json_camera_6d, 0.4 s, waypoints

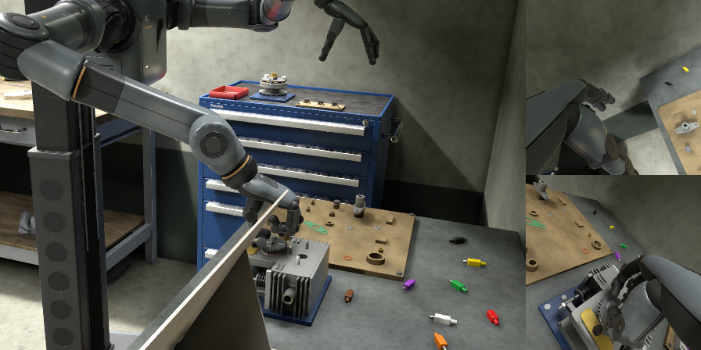R 21 114 1024, 1 94 35, 100 -4 9, 4, tips 17 32 107, 25 60 109, 6 44 75, -13 40 66. L 204 -283 1373, -4 95 32, -99 -7 7, 96, tips 17 13 122, 29 -106 123, 6 -107 125, -18 -107 121. Base. Camera 522, 4 -95 -32
{"right": {"position": [0.021, 0.114, 1.024], "rotation": [-0.095, -0.345, 0.934, 0.995, -0.042, 0.086], "gripper": 0.004, "thumb": [0.017, 0.032, 0.107], "index": [0.025, 0.060, 0.109], "middle": [0.006, 0.044, 0.075], "ring": [-0.013, 0.040, 0.066]}, "left": {"position": [0.204, -0.283, 1.373], "rotation": [-0.091, 0.314, -0.945, -0.995, -0.071, 0.073], "gripper": 0.096, "thumb": [0.017, 0.013, 0.122], "index": [0.029, -0.106, 0.123], "middle": [0.006, -0.107, 0.125], "ring": [-0.018, -0.107, 0.121]}, "base": [0.000, 0.000, 0.000]}

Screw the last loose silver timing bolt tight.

{"right": {"position": [0.021, 0.116, 1.024], "rotation": [0.042, -0.342, 0.939, 0.999, 0.002, -0.044], "gripper": 0.002, "thumb": [0.017, 0.033, 0.107], "index": [0.025, 0.059, 0.109], "middle": [0.006, 0.044, 0.074], "ring": [-0.013, 0.040, 0.066]}, "left": {"position": [0.204, -0.283, 1.373], "rotation": [-0.092, 0.313, -0.945, -0.995, -0.071, 0.073], "gripper": 0.096, "thumb": [0.017, 0.013, 0.122], "index": [0.029, -0.106, 0.123], "middle": [0.006, -0.107, 0.125], "ring": [-0.018, -0.107, 0.121]}, "base": [0.000, 0.000, 0.000]}
